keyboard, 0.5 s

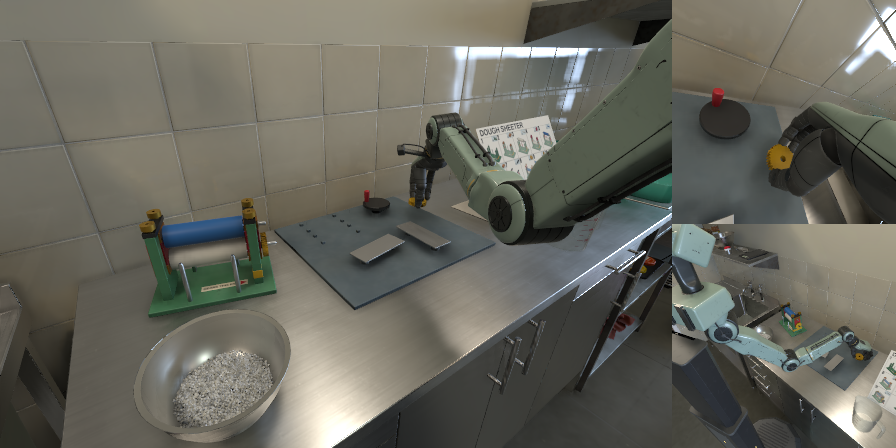R 242 378 925, -4 100 0, 9 0 100, 42, tips 20 27 149, 27 88 150, 5 88 150, -16 81 146. Base. Camera 448, -1 45 89, 100 2 0

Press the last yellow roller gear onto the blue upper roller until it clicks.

> a111 r18 s41 q11 j15 x15
